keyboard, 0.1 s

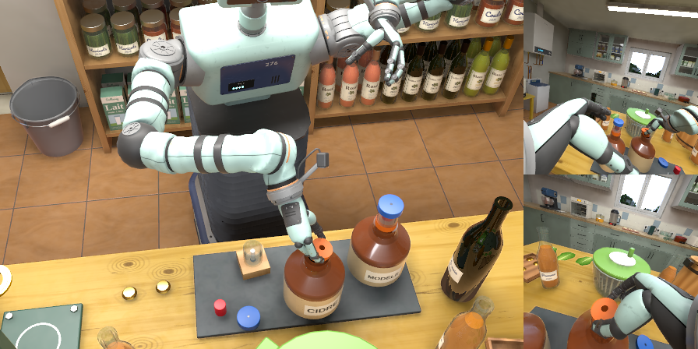R 102 892 556, 51 86 -4, -10 1 -99, 22, tips 14 15 105, 13 61 105, 5 38 53. L 210 740 878, -59 49 -64, -67 15 73, 81, tips 13 10 103, 18 -89 104, 3 -89 105. Base. Camera 1085, 0 77 63, 100 1 0

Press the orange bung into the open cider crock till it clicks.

R> l1 x15
